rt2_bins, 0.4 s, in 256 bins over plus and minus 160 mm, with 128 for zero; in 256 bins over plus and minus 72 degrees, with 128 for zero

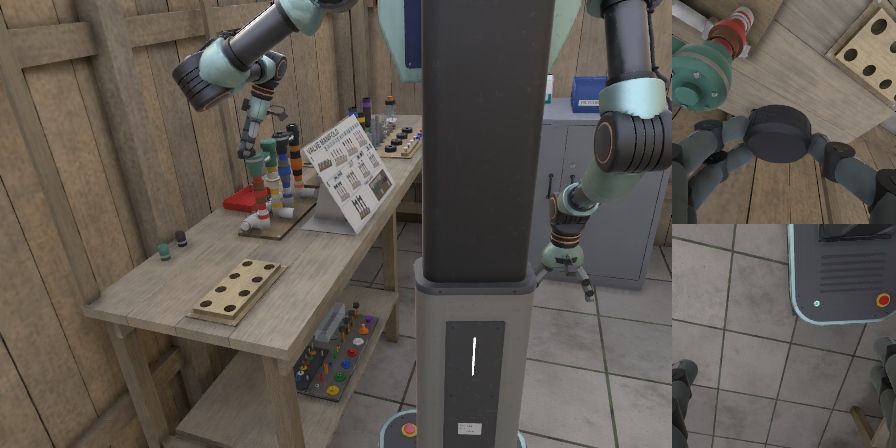R 119 -235 750, 0 0 -100, 0 100 0, 126, tips 0 -75 146, 12 74 147, -12 74 147. L 356 547 1076, -13 38 -92, -96 -30 1, 40, tips 0 25 144, 12 -32 146, -12 -31 146. Base. Camera -893 129 1451, 89 13 -43, 11 -99 -8

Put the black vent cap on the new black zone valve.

0 128 128 128 128 128 128 0 128 128 128 128 128 128 128 128 128 192 149 167 128 128 112 204 128 128 128 128 128 128 128 128 128 128 128 128
